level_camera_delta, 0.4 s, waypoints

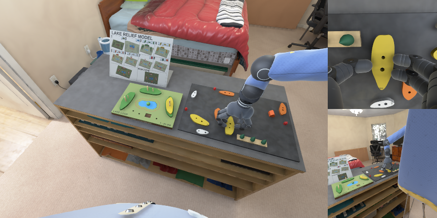R 344 689 438, 0 100 1, -93 -1 38, 35, tips 0 -30 159, 15 28 160, -15 28 160. Base. Camera 718, 0 78 63, 100 1 0

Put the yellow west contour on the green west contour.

R475447507500467500485t500505498i500496499m500496499 B500500500
